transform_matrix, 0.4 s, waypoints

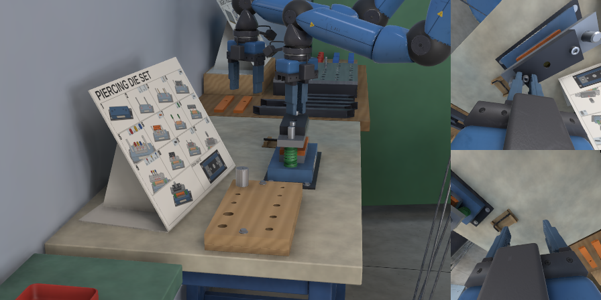R 600 -241 157, 0 0 -100, 78 -62 0, 70. L 476 -56 139, 0 0 -100, 80 60 0, 18. Base. Camera 579 1573 513, 4 -96 -28, -100 -4 -1
right matrix: 0.622 0.783 0.000 0.600 0.783 -0.622 0.004 -0.241 0.003 -0.002 -1.000 0.157; gripper: 0.070
left matrix: -0.600 0.800 0.002 0.476 0.800 0.600 -0.005 -0.056 -0.005 -0.001 -1.000 0.139; gripper: 0.018
base: 0.000 0.000 0.000

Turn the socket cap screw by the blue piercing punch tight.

left matrix: -0.681 0.733 0.002 0.476 0.733 0.681 -0.005 -0.056 -0.005 -0.001 -1.000 0.138; gripper: 0.000
